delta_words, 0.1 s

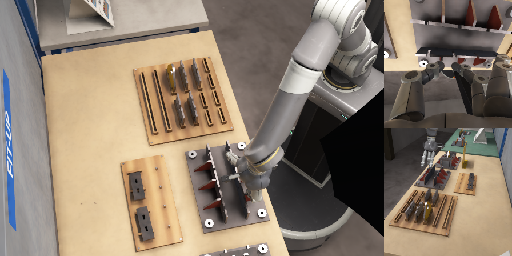R 217 1381 648, -1 99 13, -26 -13 96, 16, tips 0 -21 175, 30 113 167, 0 18 178, -30 113 167. Base. Camera 1477, 2 85 53, 100 -3 0

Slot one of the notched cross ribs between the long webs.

R left 13 up 10 away 42 ccw 7 close 1t500500500i500505496m500500500r500511491 B500500500
